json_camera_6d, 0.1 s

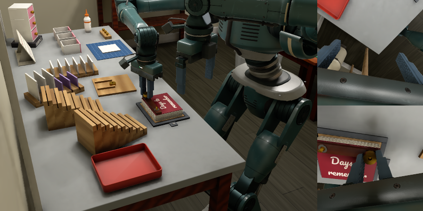R -42 -44 1273, 0 86 51, -71 -36 60, 23. L 97 -64 949, 0 87 50, 67 -37 64, 110. Base. Camera 1464, 0 -86 -51
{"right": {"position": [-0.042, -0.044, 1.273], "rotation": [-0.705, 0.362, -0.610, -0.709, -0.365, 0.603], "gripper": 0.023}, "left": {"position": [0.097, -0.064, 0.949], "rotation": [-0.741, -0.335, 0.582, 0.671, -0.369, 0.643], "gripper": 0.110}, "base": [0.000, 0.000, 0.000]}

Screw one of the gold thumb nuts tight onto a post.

{"right": {"position": [-0.043, -0.044, 1.272], "rotation": [-0.963, 0.125, -0.238, -0.269, -0.498, 0.824], "gripper": 0.014}, "left": {"position": [0.097, -0.064, 0.949], "rotation": [-0.741, -0.335, 0.582, 0.671, -0.368, 0.643], "gripper": 0.110}, "base": [0.000, 0.000, 0.000]}
